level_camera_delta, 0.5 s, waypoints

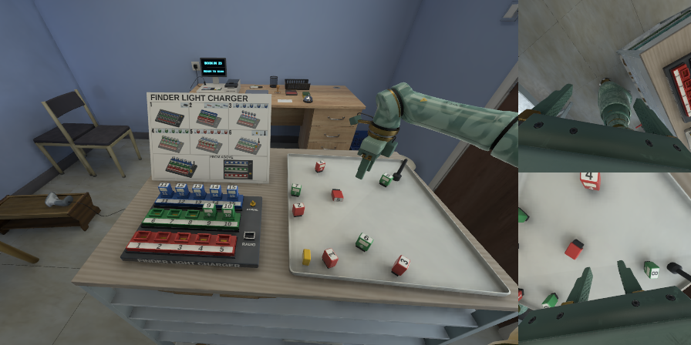R 322 376 479, -2 100 1, 71 1 71, 46. L -457 238 48, 0 100 0, 75 0 66, 110. Base. Head -21 39. Camera 470, 0 62 78, 100 0 0

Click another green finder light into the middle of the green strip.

R612517533500516499500 L500500500 B500500500
